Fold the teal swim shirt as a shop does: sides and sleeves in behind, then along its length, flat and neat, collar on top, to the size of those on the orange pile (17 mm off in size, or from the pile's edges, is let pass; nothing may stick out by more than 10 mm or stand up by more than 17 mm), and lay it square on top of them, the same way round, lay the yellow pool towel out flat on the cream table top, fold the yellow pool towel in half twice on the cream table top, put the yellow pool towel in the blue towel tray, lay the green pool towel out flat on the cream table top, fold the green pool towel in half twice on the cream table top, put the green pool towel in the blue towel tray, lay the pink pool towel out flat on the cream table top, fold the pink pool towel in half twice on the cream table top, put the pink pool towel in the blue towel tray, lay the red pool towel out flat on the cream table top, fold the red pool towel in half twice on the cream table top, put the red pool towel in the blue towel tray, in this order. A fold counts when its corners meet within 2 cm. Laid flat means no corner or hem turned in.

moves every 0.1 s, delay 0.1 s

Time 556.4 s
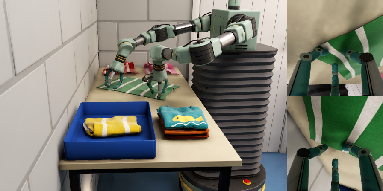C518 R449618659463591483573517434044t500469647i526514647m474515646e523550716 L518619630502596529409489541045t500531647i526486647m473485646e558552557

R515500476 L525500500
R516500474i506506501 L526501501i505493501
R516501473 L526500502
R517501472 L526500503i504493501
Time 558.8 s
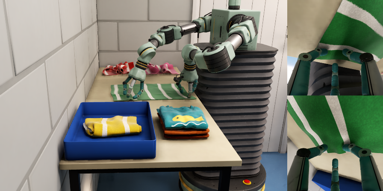C518 R479618617463591483573517434045t500469647i526515647m474515646e530550690 L557619631502596529409490541046t500531647i527485647m473485646e572556547

L504500501
hold
hold
R502494501 L501492501
R502488501500500499500 L501485501
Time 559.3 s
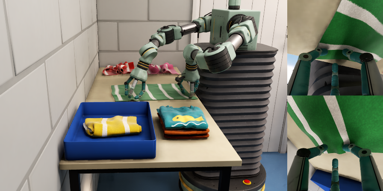C518 R481618616463591483573517434045t500469647i526515647m474515646e530550689 L559619631502596529409490541045t500531647i527485647m473485646e572556547

R502482503i503502501 L498477500
R501479505500500498500i501500500 L495473499500499500500i500500499
R500479509501500497500i499498499 L489470495498496499500i499502499
R499480514502500496500i498498499 L482469491495493498500
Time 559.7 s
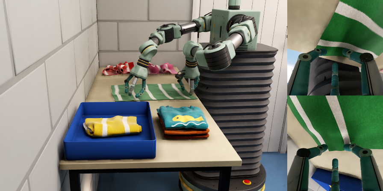C518 R481615616464592483574517434047t500469647i528518648m474515646e529547690 L558614631502596529409490541047t500531647i528483647m473485646e572553546

R497482521502500495500 L474469486492488497500
R496483528503500494500i499499500 L467470483491485497500
R495484536503500493500 L463474483490483497500
R495485542504500491500 L461478484491482497500
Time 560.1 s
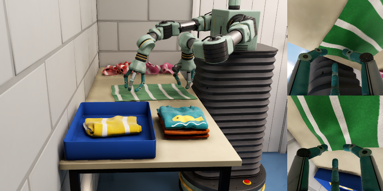C518 R480609621469594485574514435046t500469647i527516647m474515646e527543694 L551605627502597523405495531046t500531647i527484647m473485646e569546546

R494485546504500491500 L460481484491481498500
R495485547504500491500 L459483484491480498500
R496485547504500492500 L458484484491479498500
R499485546505500492500 L457485485491478499500
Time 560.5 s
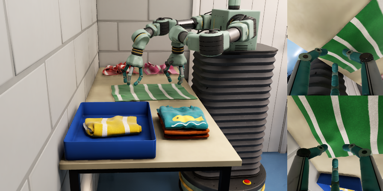C518 R478605635478597489575510435046t500469647i527516647m474515646e523538704 L538598621501599514401499512046t500531647i527484647m473485646e565540549

R501486545505500493500 L455487486492478499500
R503486545505500493500 L454489488492477500500
R506487546504500493500 L454491489494477500500
R508487546504500494500 L455493491495477500500
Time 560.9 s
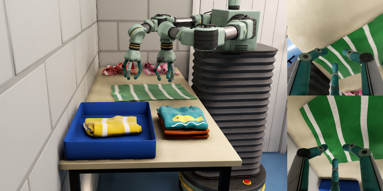C518 R478601649486599494576507436045t500469647i527516647m474515646e521534714 L523595616501600505401501487046t500531647i527484647m473485646e559536553

R510488545504500494500 L456496493496478501500
R511489544503500495500 L456497495497478501500
R511490542502501495500 L458498496498478501500
R512491541502501496500 L459498497499479502500
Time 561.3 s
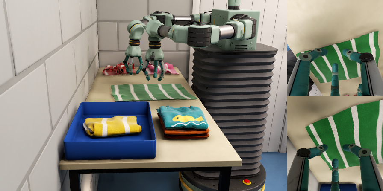C518 R481597663492600498577505436045t500469647i527516647m474515646e520530726 L509593613500600500407500463046t500531647i527484647m473485646e554534559

R512492538501500496500 L461499498499480502500
R513493536501500496500 L463499498500481502500
R514494533 L466499498500482502500
R515495531501500497500 L468498498500483502500
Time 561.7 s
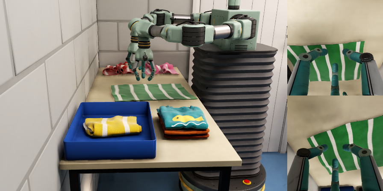C518 R485595676496600499576503436045t500469647i527516647m474515646e521527738 L496593612499600499418499443046t500531647i527484647m473485646e549534565

R515495528 L472498497500485502500
R514496525500500498500 L475498498500486502500
R512496522500500498500 L479499498501488502500
R511497518 L482499499501490502500
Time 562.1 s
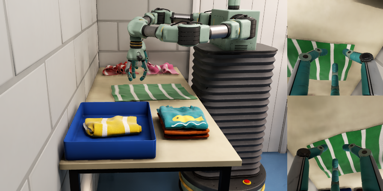C518 R489594685498600500576501436045t500469647i527516647m474515646e522526747 L486593611498600499429498430046t500531647i527484647m473485646e545535570

R508497512 L489499499
hold
hold
hold
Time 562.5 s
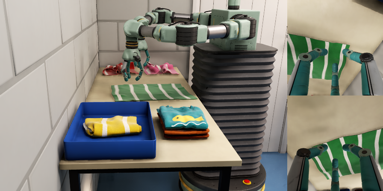C518 R491593689500600500576500436045t500469647i527516647m474515646e524526752 L481593611496600500435498424046t500531647i527484647m473485646e543535573

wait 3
R500499500
hold
R500499500
hold
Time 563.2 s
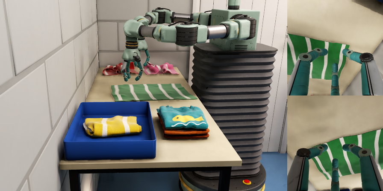C518 R491593689500600500576500436045t500469647i527516647m474515646e524526752 L481593611496600500436498424046t500531647i527484647m473485646e543535573

hold
R508500501501500500500 L499500501
R516500501502500499500 L498502501
R526502502504500499500 L496505502
R533503502505500499500 L495507502
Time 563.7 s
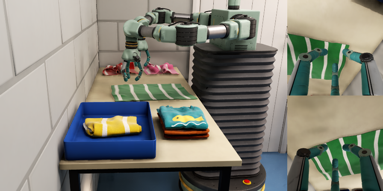C518 R493594689500600501577500436045t500469647i527516647m474515646e524526752 L480594611496600500436498424046t500531647i527484647m473485646e543535573

R539505503506500498500 L494509502
R543507503507500498500 L494510502499500500500
R546510503507500498500 L493511502
R549513502508500498500 L492512502
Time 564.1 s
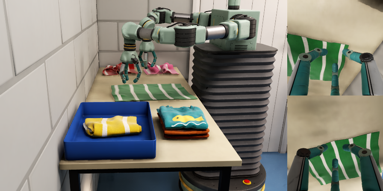C518 R504595690502600507577503436045t500469647i527516647m474515646e524525753 L478597611496600500436498424046t500531647i527484647m473485646e542537576

R550516502507500498500 L490512503500499500500
R549518502507500498500 L490512503
R548519502507500498500 L490511503
R546521501507500498500 L490511503500500499500
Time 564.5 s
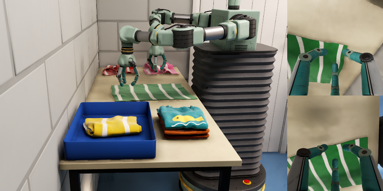C518 R519600691504599515577507436045t500469647i527516647m474515646e523528751 L475601612497600499436497423046t500531647i527484647m473485646e540539580

R544523501506500498500 L490511503
R540525500506500498500 L490510503
R536526500505500498500 L491509503
R531525500504500498500 L492507503500500500500
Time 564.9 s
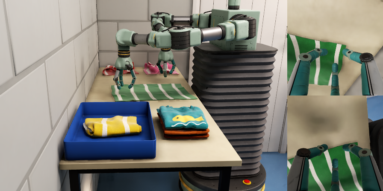C518 R533608691506597522577510437045t500469647i527516647m474515646e522533746 L471605613498600500436498423046t500531647i527484647m473485646e538541585

R526522500503500499500 L494506503
R521518500503500499500 L495505503
R514512500
hold
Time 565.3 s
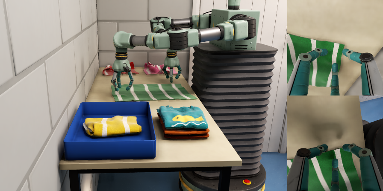C518 R542615691507596526577511437045t500469647i527516647m474515646e521540741 L468607614498600500436499423046t500531647i527484647m473485646e536542589

L501499501500500500500
hold
hold
hold
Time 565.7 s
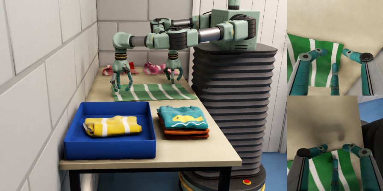C518 R543617691507596527577512437045t500469647i527516647m474515646e521542740 L468608614498600500436499423046t500531647i527484647m473485646e536543590

R501500501
R501502501
R501505501
R501506500
R501506500
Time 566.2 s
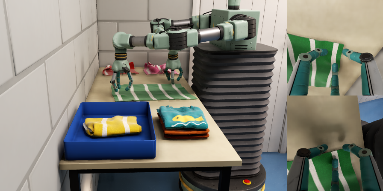C518 R543618691508596527577512437045t500469647i527516647m474515646e521542740 L468608614498600500436499423046t500531647i527484647m473485646e536542591

R501504500
R502502501
R504501502m499500501
R506500503
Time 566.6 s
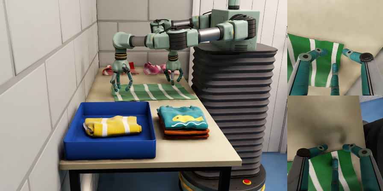C518 R543619691508596527577511437045t500469647i527516647m475515646e521543740 L468608614498600500436499423046t500531647i527484647m473485646e536542591

R508500504
R510500505
R511500505m498502502
R512500505m498503502
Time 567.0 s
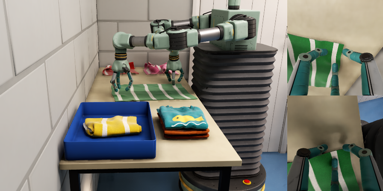C518 R545620692507596526577511437044t500469647i527516647m475513646e522544740 L468608614498600500436499423046t500531647i527484647m473485646e536543591

R513500505
R513500506m498504502
R511500505m498505501
R510500505
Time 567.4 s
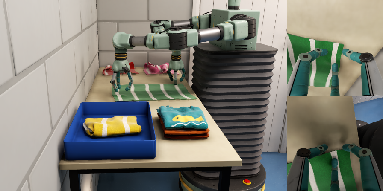C518 R548619693507596526577512437045t500469647i527516647m474513647e522544741 L468608614498600500436499423046t500531647i527484647m473485646e536543591

Rm498505501
Rm498505501
hold
hold
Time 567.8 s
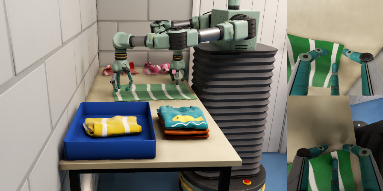C518 R550619694507596526577512437045t500469647i527516647m474515647e522545741 L468608614498600500436499423046t500531647i527484647m473485646e536543591

R502492501
R501484501
R498477500m498504501
R493474499499500500500m500499500
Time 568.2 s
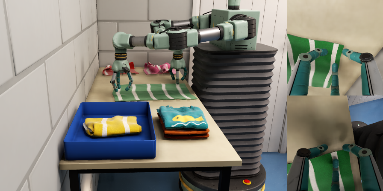C518 R550617694507596527577511437047t500469647i527516647m472518647e522544741 L468608614498600500436499423046t500531647i527484647m473485646e536543591

R484474498497500501500m501497499
R474475497495500501500
R461476495493500502500
R452478493492500502500
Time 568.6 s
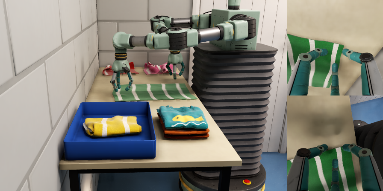C518 R545609693507597523577510437046t500469647i527516647m473516647e522538744 L468608614498600500436499423046t500531647i527484647m473485646e536542591

R445482492491500503500
R442486491491500503500
R441490490492500503500
R440493489492500503500
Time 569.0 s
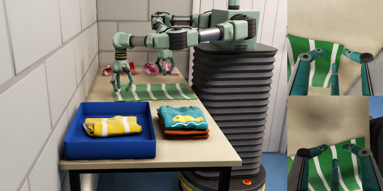C518 R527604690504599514577506436046t500469647i527516647m473516647e523532750 L468608614498600500436499423046t500531647i527484647m473485646e536542591

R439495489493499503500
R439496489493499503500
R439497488493500503500
R439497488494500503500
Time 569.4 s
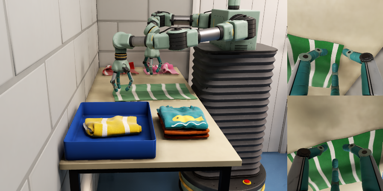C518 R508603686502600507577503436046t500469647i527516647m473516647e523531750 L468608614498600500436499423046t500531647i527484647m473485646e536542590

R440497488495500503500
R442498488496500503500
R445499489497500503500
R448501490
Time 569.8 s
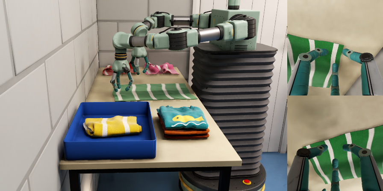C518 R488602682500600501577501436046t500469647i527516647m473516647e522532744 L468608614498600500436499423046t500531647i527484647m473485646e536542590

R451504491498500503500
R455508492
R460511492
R464512493499500502500
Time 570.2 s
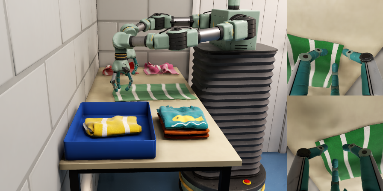C518 R472604679498600499577501436046t500469647i527516647m473516647e520533734 L468608614498600500436499423046t500531647i527484647m473485646e536542590

R470510494
R476508496500500502500
R485505498
hold
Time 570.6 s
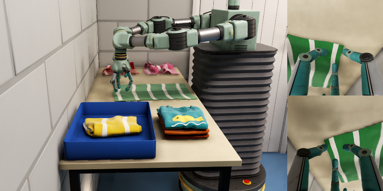C518 R462608677497600499577501436046t500469647i527516647m473516647e520537721 L468608614498600500436499423046t500531647i527484647m473485646e536542590

hold
hold
hold
hold
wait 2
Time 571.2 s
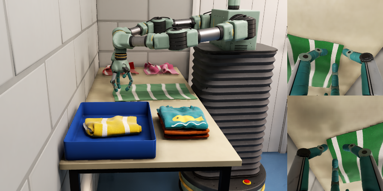C518 R460609677496600499577502436046t500469647i527516647m473516647e521538717 L468608614498600500436499423046t500531647i527484647m473485646e536542590

R504498501
hold
R504498501
hold
hold
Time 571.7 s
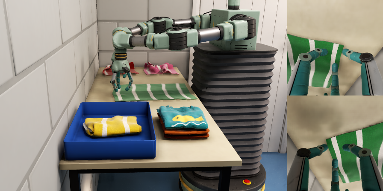C518 R461608677496600499577502436046t500469647i527516647m473516647e521538718 L468608614498600500436499423046t500531647i527484647m473485646e536542590

hold
R502502501 L501502501
R502505501 L501505501
R502510500 L500510502
R502513500 L500513503
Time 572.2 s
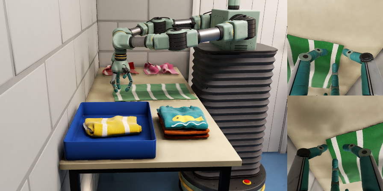C518 R461610677496600499577502436046t500469647i527516647m473516647e521539718 L468609614498600500436499423046t500531647i527484647m473485646e536543591

R502515500 L500515504
R502516500 L500516504500501500500
R501516500 L500516504
R501516500 L500516504
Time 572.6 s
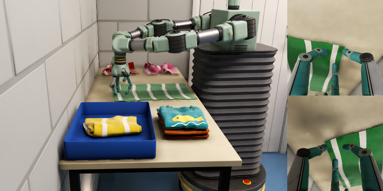C518 R460615677496600499577502436046t500469647i527516647m473516647e521542716 L467614615499600500436499423046t500531647i527484647m473485646e535546593

R501514500 L500514503500500500500
R502511500 L500511503
R503507500 L501507502
hold
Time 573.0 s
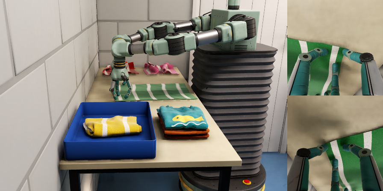C518 R460620676497600499577502436046t500469647i527516647m473516647e522546712 L466619616499600500436499424046t500531647i527484647m473485646e535549597

hold
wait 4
R504498502
hold
hold
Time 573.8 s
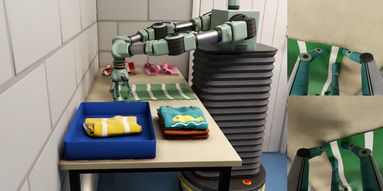C518 R460620676496600499577502436046t500469647i527515647m473516647e523546711 L466620616499600500436499424046t500531647i527484647m473485646e535549597

hold
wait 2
R503500501 L502500501
R503502501 L502502501
R503503501 L503504501
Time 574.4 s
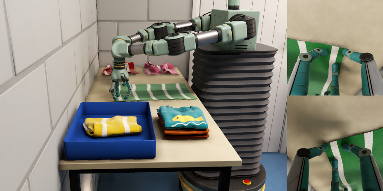C518 R460620676496600499577502436046t500469647i526515647m473516647e522546712 L466620616499600500436499424046t500531647i527484647m473485646e535549598

R504504501 L503504501
R504504501 L503504500
L502505500
R503503501m501500500
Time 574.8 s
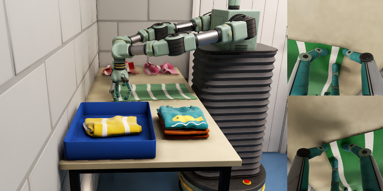C518 R460621676496600499577502436046t500469647i526515646m473515646e523547711 L466621616499600500436499424045t500531647i526485646m473485646e535550598

hold
hold
hold
R502501501t500506499i496498500m504498500 L503503501t500494500i497502501m504502501
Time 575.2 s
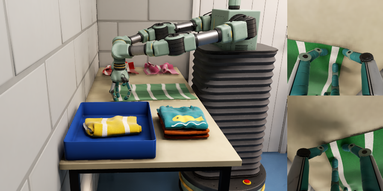C518 R460621676496600499577502436045t500469647i526515646m473515646e523547710 L466621616499600500436499424045t500531647i527485646m473485646e535550599

R502500501499500501500 L503500501
R502500500t500505500m504498500 L504500501t500494500i496501501
R502501500t500504500i496499500m504498500 L504501501t500494500i495502500m505502500
R503502500t500504501i497498501m504497500 L504503502t500494500i495502500m506503500
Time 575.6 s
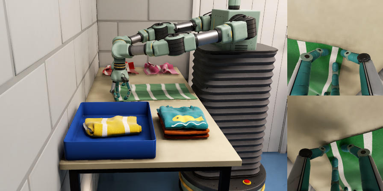C518 R460621676496600498577502436037t500475646i523513646m476514647e523547711 L466621616499600500436499424038t500525647i524487647m475487647e535550598

R504502500t500505500i497499501m504497500 L504503502t500494500i495502500
R505502500t500505500i497498501m505497500 L505503502t500494499i495502500m506503499
R505503500t500506499i496499500m506497499 Lt500494499i495502500m507503499
Rt500505500i496499500m506497499 L504503501t500494500i495502500
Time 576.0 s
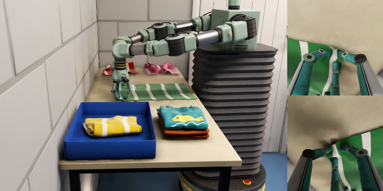C518 R460621675496600498577502436029t500480647i520510646m478512647e523547711 L467621617498600500435499424026t500518647i519490646m479489647e535550598

Rt500505500i496499500m506497499 Li496502500m504501499
Rt500504500i496499500m506497499 Lt500496500i496502500m501499499
Rt500505500m502500499 Lt500494500i495502500
Rt500505500i496499501 L503504499
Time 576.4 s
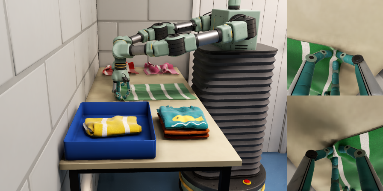C518 R460621675495600498577502436021t500486646i516508646m480511647e523547712 L467621617498600500436499424020t500513647i516491647m480489647e535550597

Rt500505500 Lt500494500i495502500m501500500
R503503502t500505500i496498501 Lt500498499i495503500m501500500
Rt500505500i496498500m501500500 L503503500
Rt500506500i499500500 Li495504500
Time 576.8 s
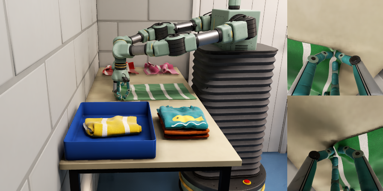C518 R461621675496600498577502436017t500490647i514508647m480512647e522547712 L467621617498600500436499424017t500510648i511492647m479488647e535550597

Rt500507499 Li495504500
Rt500514492i483490491m517490492 L502504500i495504499
Rt500525482i469481477m532481479 Lt500491496i492506495m509505496
Rt500532473i460475462m540476466 Lt500479487i477515481m525515485
